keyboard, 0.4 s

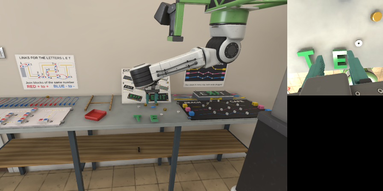R 64 429 1001, 0 100 0, 98 0 21, 50. Base. Camera 537, 1 36 93, 100 -2 0

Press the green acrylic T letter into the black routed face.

B -29 59 0.0
